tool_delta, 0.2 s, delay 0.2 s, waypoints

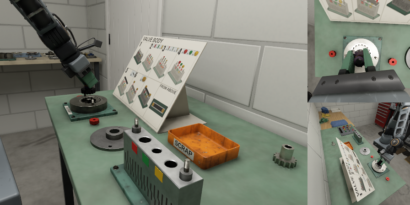R -220 188 749, 42 83 38, 67 0 -74, 25. Camera 297, 1 33 95, 100 -4 0

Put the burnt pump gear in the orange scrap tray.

R499622445487497519490
